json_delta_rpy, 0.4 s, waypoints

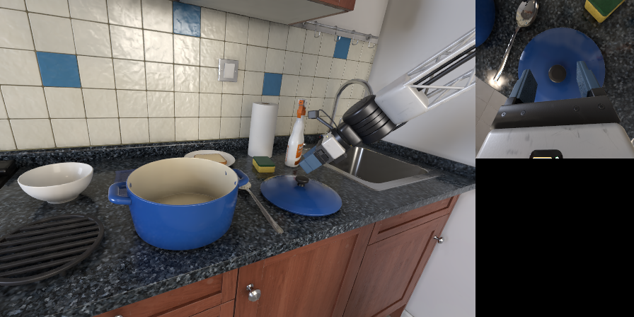R 259 -685 113, 42 -50 -76, -77 -64 0, 70. Camera 733 -228 338, -43 -83 -35, -90 44 8

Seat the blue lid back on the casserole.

{"arm": {"position": {"x": 9.1, "y": -11.7, "z": -53.9}, "rotation": {"roll": -0.1, "pitch": 0.1, "yaw": 0.1}}}
